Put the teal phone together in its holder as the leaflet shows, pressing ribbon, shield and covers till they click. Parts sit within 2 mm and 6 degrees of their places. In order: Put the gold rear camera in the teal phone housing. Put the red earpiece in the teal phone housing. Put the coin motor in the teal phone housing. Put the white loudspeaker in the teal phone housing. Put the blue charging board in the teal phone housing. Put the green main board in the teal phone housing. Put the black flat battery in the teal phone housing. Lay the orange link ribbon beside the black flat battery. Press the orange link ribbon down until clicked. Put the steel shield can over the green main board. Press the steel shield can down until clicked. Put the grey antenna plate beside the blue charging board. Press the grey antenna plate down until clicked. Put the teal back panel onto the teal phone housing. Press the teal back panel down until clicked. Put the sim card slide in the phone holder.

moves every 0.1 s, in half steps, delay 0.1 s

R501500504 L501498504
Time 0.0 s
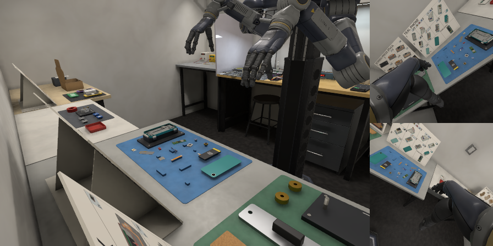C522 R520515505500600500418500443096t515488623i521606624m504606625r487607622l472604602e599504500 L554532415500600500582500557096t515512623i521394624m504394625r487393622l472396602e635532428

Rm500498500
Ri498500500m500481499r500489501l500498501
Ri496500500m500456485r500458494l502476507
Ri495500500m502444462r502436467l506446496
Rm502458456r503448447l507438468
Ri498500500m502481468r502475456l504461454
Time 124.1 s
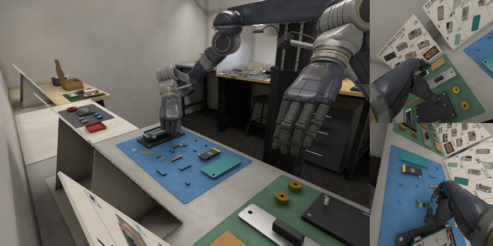C522 R489584431500600500513500401017t517523606i517568608m506544574r490540566l479539560e500559527 L552547348500600500578500563096t515512623i521394624m504394625r487393622l472396602e623554356

R502508502500468500500t501504500i500499500
R502508502500468500500t500502500e478484491
R502508502500468500500t501503499i501495498m500500499r500500499l500500499e476482489
R502508500500468500500t500501500i500499500m500500501r501500500
R502508500500468500500t500503499i500497499m500500499r500500499
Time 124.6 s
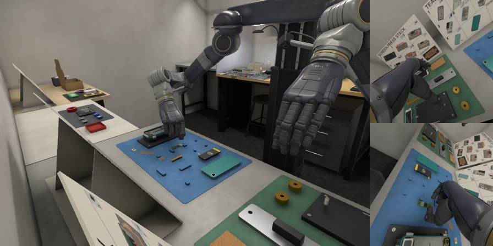C522 R489586431500600500543500410012t517527606i518564607m506543574r490540566l479539560e495555525 L552547348500600500578500563096t515512623i521394624m504394625r487393622l472396602e623554356

R502508502500470500500t500500501i499502501m500500501r500500501
R502512502500482500500
R502516502500494500500l500500501
R502514502500498500500i500501500
R500508502
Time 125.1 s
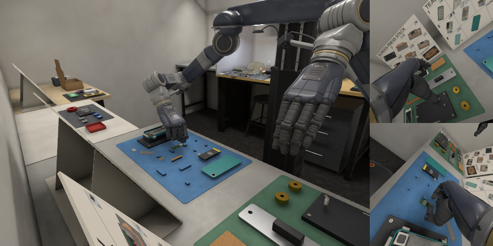C522 R489590431500600500558500419011t517528607i517565608m506543574r490540566l478539559e492554522 L552547348500600500578500563096t515512623i521394624m504394625r487393622l472396602e623554356

R500504500
Rr500500499
hold
R502498502
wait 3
R500514502500498500500t500498500i500502500
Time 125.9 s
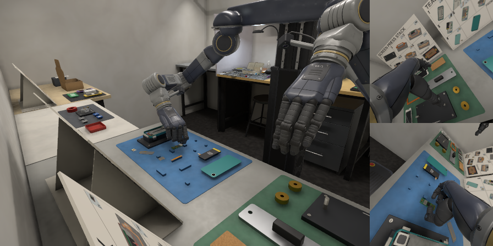C522 R489591431500600500559500419012t517528607i517566608m506543575r490540566l478539560e492555522 L552547348500600500578500563096t515512623i521394624m504394625r487393622l472396602e623554356

R501528504
R503526504500498500500
R502516502
hold
hold
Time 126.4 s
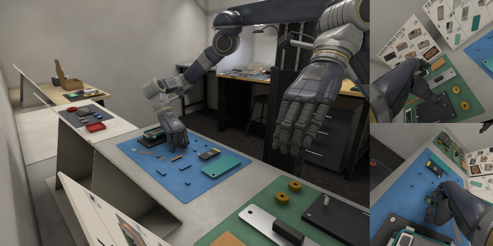C522 R490596431500600500560500420015t517526607i518568607m506543575r490540566l478539560e494557522 L552547348500600500578500563096t515512623i521394624m504394625r487393622l472396602e623554356

hold
Rt500505500i500496501
R500500502
Ri500495501
Ri500495500
Rt500501500i500495500
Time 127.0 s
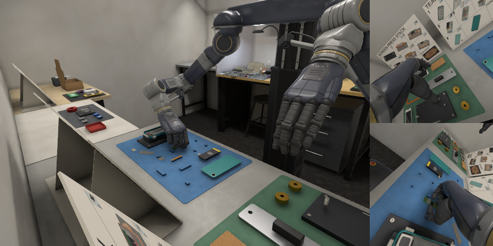C522 R490596431500600500560500420008t517530607i518564608m506543575r490540566l478539560e494557522 L552547348500600500578500563096t515512623i521394624m504394625r487393622l472396602e623554356

Rt500501500i501495500
Rt500502500i500495500
Rt500503500i500495500
Rt500500499i500498499m500500499l501500499
Rt501502498i501497498m500500497r500500498l501500497
R498500502r500500497
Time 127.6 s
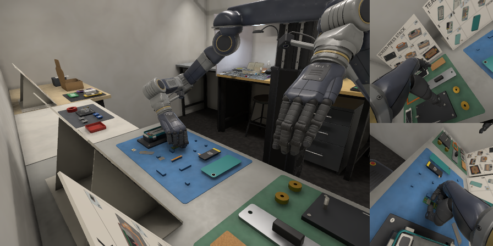C522 R490595431500600500560500420005t517531607i518560608m506543574r490540566l478539560e494557522 L553547348500600500578500563096t515512623i521394624m504394625r487393622l472396602e623554356

R500494502t501504499i501496499m500500497r500500497
R502486502m500500497r500500497l500500497
R502482502t499503498m500500497r500500497
R502482500m500500497
Ri500496498m500500497r500501498l500501499
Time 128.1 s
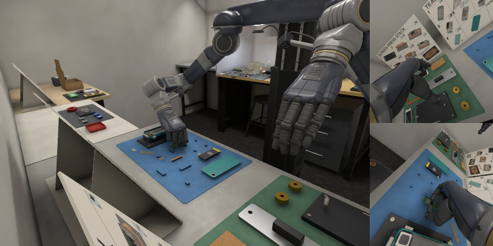C522 R489593431500600500560500420005t518532607i519560609m506544569r490540561l479539555e493556522 L552547348500600500578500563096t515512623i521394624m504394625r487393622l472396602e623554356

hold
R500498502
hold
R500494502
R499476504e488484504
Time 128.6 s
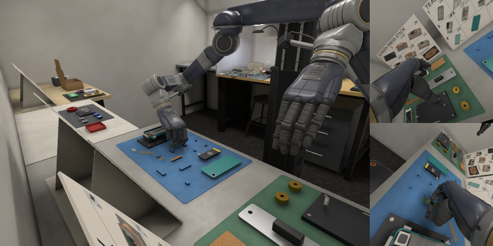C522 R489592431500600500560500420005t518532607i518560609m506544567r490541560l478540554e493556522 L552547348500600500578500563096t515512623i521394624m504394625r487393622l472396602e623554356

R492456511498500500500
R470452529498498498500
R450460546498498498500
R436478558496498499500
R433494565e506486529
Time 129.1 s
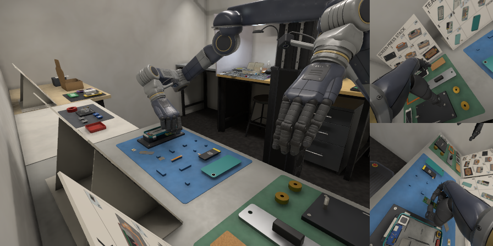C522 R485584435501600499560499420005t518532607i518560609m506544567r490541560l478540554e491551525 L552547348500600500578500563096t515512623i521394624m504394625r487393622l472396602e623554356

R438502560498498498500e504486524
R448504548e500488516
R466506531498500500500e499494508
R481508519
R491508509
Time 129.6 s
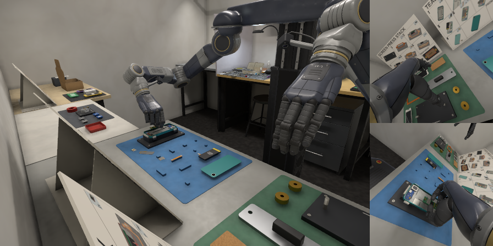C522 R468583450502600495561495421005t518532607i518560609m506544567r490541560l478540554e492548531 L552547348500600500578500563096t515512623i521394624m504394625r487393622l472396602e623554356

R498506502
hold
hold
hold
hold
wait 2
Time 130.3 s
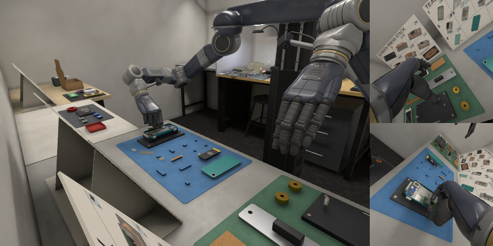C522 R466584451501600495561496421005t518532607i518560609m506544567r490541560l478540554e492549531 L552546348500600500578500563096t515512623i521394624m504394625r487393622l472396602e623554356

Rt500502499i501495497m500501500r499501499l500501499
hold
hold
R502502502500498500500
R502504502500496498500
R502504502
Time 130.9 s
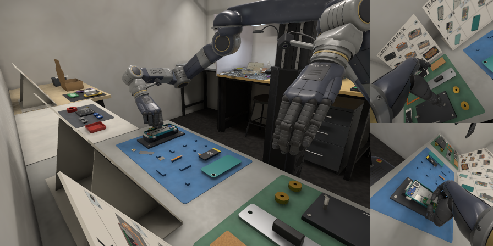C522 R466585451501600495562496421006t518531607i518560608m506544566r490542559l478541553e492549531 L552546348500600500578500563096t515512623i521394624m504394625r487393622l472396602e623554356

R502502502
hold
hold
hold
R500500500
hold
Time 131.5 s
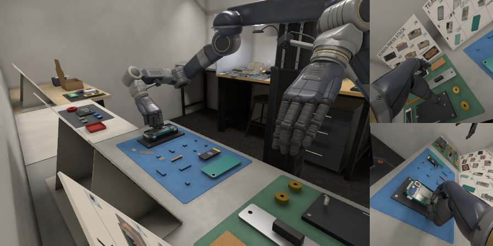C522 R467585451502600495563495422006t518531607i518560608m506544566r490542559l478541553e492549531 L552546348500600500578500563096t515512623i521394624m504394625r487393622l472396602e623554356

hold
R502498502
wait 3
Rt500502499i501498499
Rt501500500i500499500
Rt500498500i500502500
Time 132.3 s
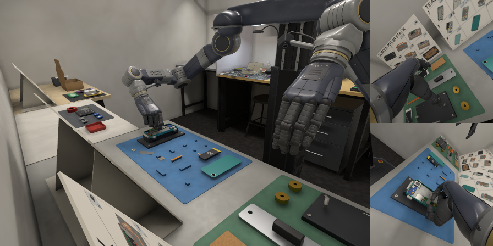C522 R467585451502600495563495422006t518531607i518560608m506544566r490542559l478541553e492549531 L552547348500600500578500563096t515512623i521394624m504394625r487393622l472396602e623554356

Rt500497500i499503500
Rt499496500i499505500
Rt499498500i499504500m500499504r500500502l500500502
Rt500500499m500499505l500500503
Rm500500506l501498505
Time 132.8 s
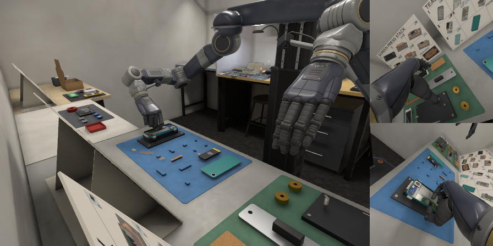C522 R467585451502600495563495422012t517528607i517565608m506544569r490541560l478541554e492549531 L552546348500600500578500563096t515512623i521394624m504394625r487393622l472396602e623554356

R502492500m500500504r500500502l501498503
R502482500r500500502l501499503
R502470502r500500502
R502460502m500500501r500500502
R500466502r500500502
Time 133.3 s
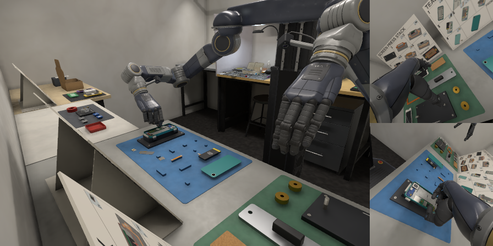C522 R467581451502600495563495422011t518528606i517565608m506543574r490541563l479540559e492548531 L552547348500600500578500563096t515512623i521394624m504394625r487393622l472396602e623554356

R500482500
R502496500
Rr500499501
R502500502
Rt503502501i500503501m500500501
Rt525514502i498521508m499500514r500499507l500499501
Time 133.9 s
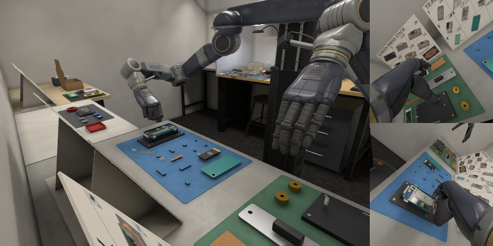C522 R467577451502600495563495422011t518528606i517565608m506543574r490541565l479540559e490546531 L552547348500600500578500563096t515512623i521394624m504394625r487393622l472396602e623554356

Rt542532495i502550506m497529546r499506532l500500516
Rt544549482i503566492m497582544r495546554l493521540
Rt523556470i509553483m499602515r493598529l483563537
Rt499547470i508525487m501578487r494592504l481577513
Rt490528479i506509492m501534482l487560490
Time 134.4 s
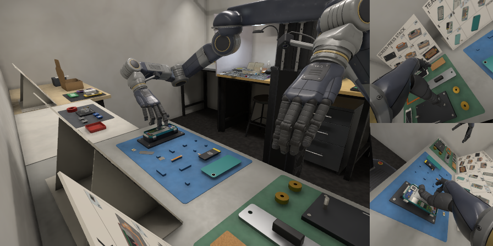C522 R467578451502600495563495422034t569574593i520632607m503614625r486583621l473559600e490546531 L552547348500600500578500563096t515512623i521394624m504394625r487393622l472396602e623554356

Rt495510491i502499501m500507494r500513491l496524488
Rt498494505i495479516m499479513r500494504
Rt494478513i491447528m499431515r502456517l502483510
Rt481464514i492419521m501403482r505415497l511442508
Rt469456503i497432508m503422455r507415460l516424479
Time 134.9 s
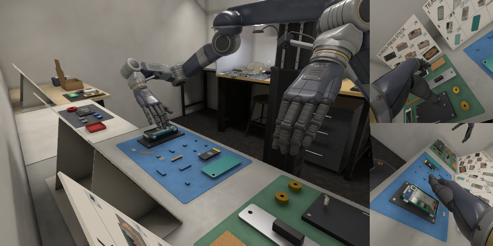C522 R467577451502600495563495422019t560598578i523628611m504635616r483633608l460617592e490546531 L552546348500600500578500563096t515512623i521394624m504394625r487393622l472396602e623554356

Rt470463494i500461498m502464454r505448446l513443459
Rt480478494l508479463
Rt490489496i500495499m500499492r500499488l504498483
Rt496495498i500497499m500500497r500500497l502500495
R500498500500508500500t498497498i500497499
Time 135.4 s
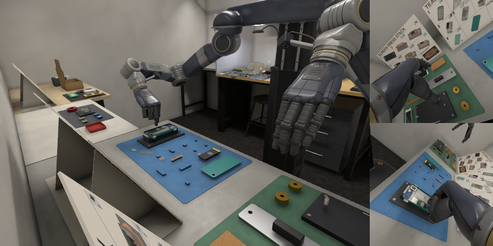C522 R467577451502600495563495422000t524547582i517552626m506544576r490540567l477539562e490546531 L552547348500600500578500563096t515512623i521394624m504394625r487393622l472396602e623554356

R498498500502524502500i500497499e510502513
R496498501502534502500t499500500l500500499
R496500501500536500500i500499500
R496500499500538500500i500499500
R496498499502538500500
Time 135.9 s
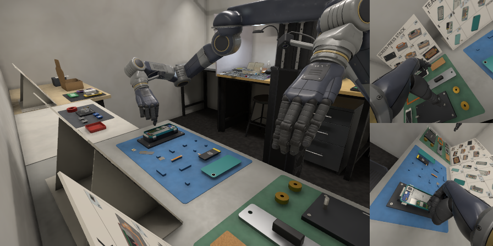C522 R465577451501600496544496410000t521544580i517548625m506544574r490540566l478539560e494548534 L552546348500600500578500563096t515512623i521394624m504394625r487393622l472396602e623554356

R496498499502538500500e518508515
R496500499500538502500
R496500499500536502500
R496498499500536500500
R496500501500538500500
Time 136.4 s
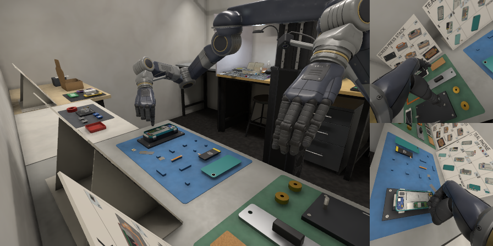C522 R464578451500600497509497400000t521544581i517548624m506544574r490540566l478539560e500551538 L552546348500600500578500563096t515512623i521394624m504394625r487393622l472396602e623554356

R498502500502538500500
R498502500502536500500e513506506
R498502498500536500500
R498504500500538500500
R500506500502538500500
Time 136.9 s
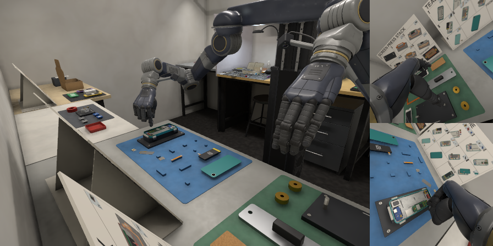C522 R462578450499600498477498403000t521544581i517548624m506544574r490540566l478539560e505554539 L552546348500600500578500563096t515512623i521394624m504394625r487393622l472396602e623554356

R502506500502538500500
R502504500502538500500
R502504500500536500500
R502506500500536500500
R500506502502538500500e504512485
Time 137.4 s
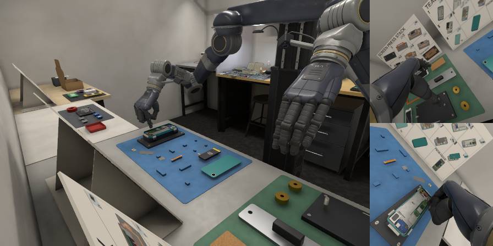C522 R462580450500600499441499419000t521544581i517548624m506544574r490540566l478539560e508559537 L552547348500600500578500563096t515512623i521394624m504394625r487393622l472396602e623554356

R502504502502536500500
R502504502500526500500
R502502500500512500500
hold
hold
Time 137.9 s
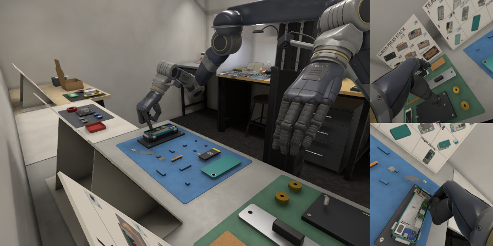C522 R462581450500600500422500437000t521544581i517548624m506544574r490540566l478539560e510562533 L552547348500600500578500563096t515512623i521394624m504394625r487393622l472396602e623554356

R500502502500500500500
R500504502
R500504502
R500504502
R504502499
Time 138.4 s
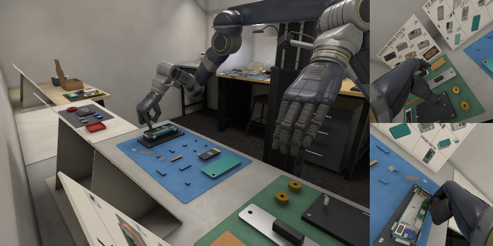C522 R462582450500600500422500437000t521544581i517548624m506544574r490540566l478539560e510563533 L552547348500600500578500563096t515512623i521394624m504394625r487393622l472396602e623554356

R506502497
R505502495
R505500495
R506500497i500501500
hold
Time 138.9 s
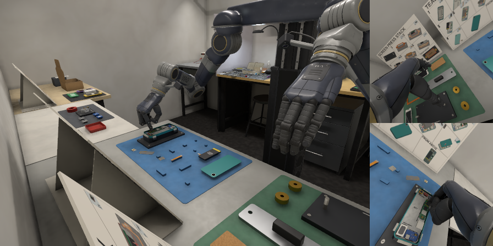C522 R463583449500600500422500437000t521544581i517547624m506544574r490540566l478539560e510563532 L552546348500600500578500563096t515512623i521394624m504394625r487393622l472396602e623554356

R502496500
R500492502
R500488502
R502484502i500502501
R502478500
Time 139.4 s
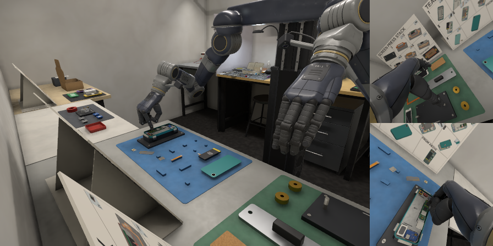C522 R463582449500600500422500437000t521544580i518546624m506544574r490540566l478539560e509563532 L552547348500600500578500563096t515512623i521394624m504394625r487393622l472396602e623554356

R500472502
R500470502
R502474502
R502482500e484488502
R502490500
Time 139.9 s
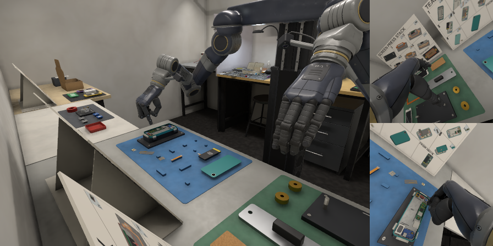C522 R463575449500600500422500437000t521544581i518548625m506544574r490540566l478539560e505560532 L552547348500600500578500563096t515512623i521394624m504394625r487393622l472396602e623554356

hold
hold
hold
Rt500500502i499503501
Rt499498518i498517504
Rt497481538i497537504
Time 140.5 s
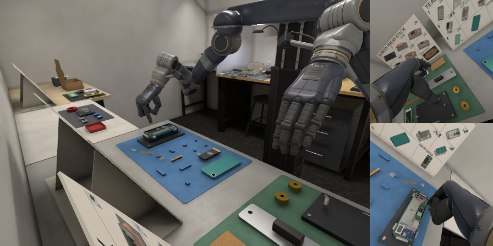C522 R463574449500600500422500437000t521544582i517550625m506544574r490540566l478539560e504559532 L552546348500600500578500563096t515512623i521394624m504394625r487393622l472396602e623554356

Rt495458541i498547500
Rt495448525i499541496l501500500
Rt497462507
Rt499481498
Rt500493498
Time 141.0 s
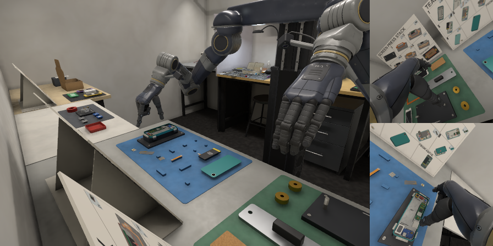C522 R463574449500600500422500437065t515493625i515602625m506544574r490540566l478539560e504559532 L552547348500600500578500563096t515512623i521394624m504394625r487393622l472396602e623554356

Rt500496499i501503499
hold
hold
hold
R520500487500486500500t500509502i499492501
R541500474500470500500t500513502i499488501
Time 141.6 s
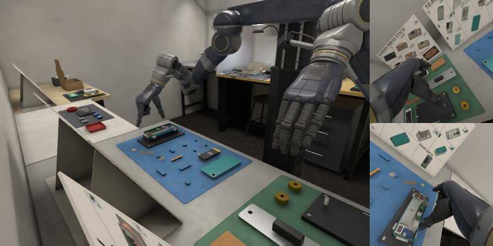C522 R463574449500600500423500437071t515488623i516603625m506544574r490540566l478539560e504559532 L552547348500600500578500563096t515512623i521394624m504394625r487393622l472396602e623554356

R550498466500462500500t500514501i500489500
R551498464500462500500t500510500
R551498464500462500500i500493490
R550500466500464500500t500501497i501489482e483492492
R550500466498464500500t500505493i501490483e480490491
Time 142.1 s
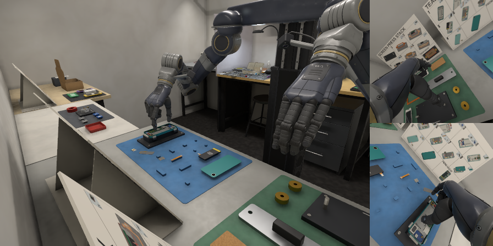C522 R477574439500600501449500414045t515504625i515585621m506544574r490540566l478539560e501558530 L552547348500600500578500563096t515512623i521394624m504394625r487393622l472396602e623554356

R550498466498462498500t501511485i501491490e482492485
R550498466500462498500t500510484i500497498e479492479
R550498466500464500500t500510488i500496500e478492477
R550500466500464500500t499500501i501497500e476492473
R550500466500462500500t500508501i502489497m500500498r500500498l500501498
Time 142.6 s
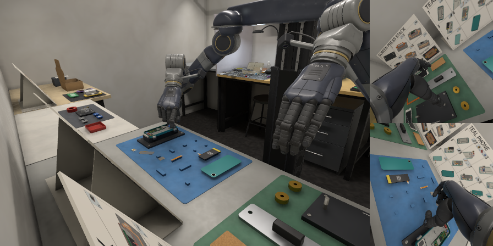C522 R489574430500600500479500402028t516516608i516575608m506544574r490540566l478539560e496556526 L552547348500600500578500563096t515512623i521394624m504394625r487393622l472396602e623554356

R550498466498462500500t501502498i500499500m500499500r501500500l501500500
R550498466498464498500t501507496i501494498m500500499r500500499l501500499
R550500466500464498500t500495497i499506501m500500501r500500501l500500501
R550500466500462500500t500500499i500502500
R550502466500462500500t500499500i499505502l500500501
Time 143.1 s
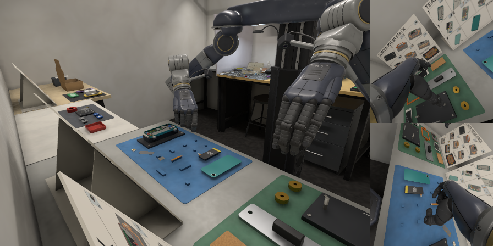C522 R503574419500600500518500402022t516520607i517570606m506544574r490540565l479539559e489554516 L552547348500600500578500563096t515512623i521394624m504394625r487393622l472396602e623554356

R550508466498464500500i499502501
R544520469498464498500e488494459
R537532474500462498500
R526544484500464500500
R517550491498468500500
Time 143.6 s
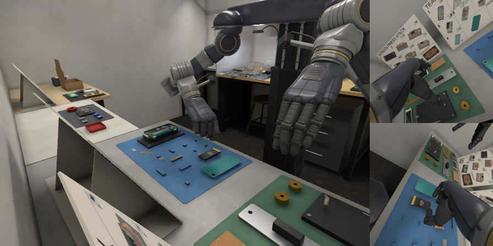C522 R515579411500600501552500415023t516521607i516573608m506544574r490540566l479539560e485552504 L552547348500600500578500563096t515512623i521394624m504394625r487393622l472396602e623554356

R508540497498478500500
R504526501
R500516502500498500500
R500510502
hold
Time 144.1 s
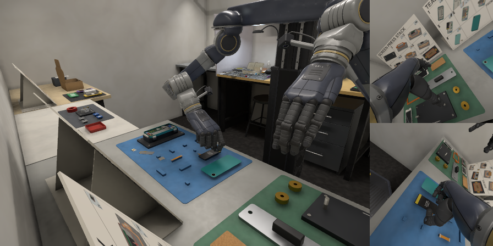C522 R516588410500600500563500422023t516521607i516573608m506544574r490540566l479539560e486555502 L552546348500600500578500563096t515512623i521394624m504394625r487393622l472396602e623554356

R500500502
hold
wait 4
R500512502
R502524502
R502524502
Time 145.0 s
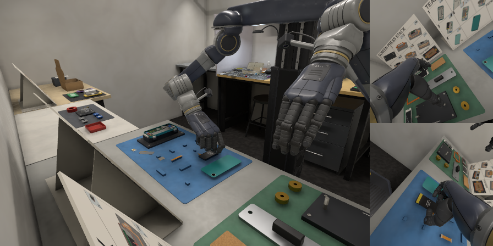C522 R516590410500600500563500422023t516521607i516573608m506544574r490540566l479539560e487555502 L552547348500600500578500563096t515512623i521394624m504394625r487393622l472396602e623554356

R500516500
hold
hold
hold
Rt501505500i501495500
hold
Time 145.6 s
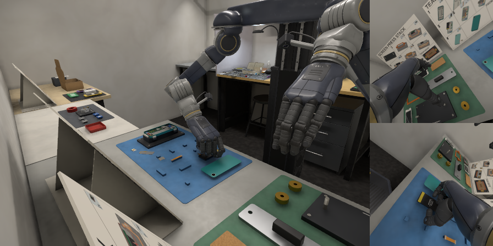C522 R516593409500600500563500422022t516521607i516573608m506544574r490540566l479539560e489557503 L552547348500600500578500563096t515512623i521394624m504394625r487393622l472396602e623554356

Ri501495500
Rt500502500i500495500
Ri500495500
Rt499499499i500498499
Rt500502498i501497498m500500497r500500497l500500498
Rl501500497
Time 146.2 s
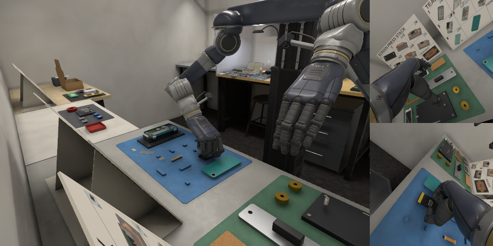C522 R516593409500600500563500422016t517524607i517567608m506544574r490540566l479539560e488557503 L552547348500600500578500563096t515512623i521394624m504394625r487393622l472396602e623554356

R500496502t501505499i501495499m500500497r500500497
R502488502t500504499m500500497r500500497l501501497
R502482502m500500497r500500497
R500480502m500500497l500500498
R500484502i501495497m500500497r500501497l500500498
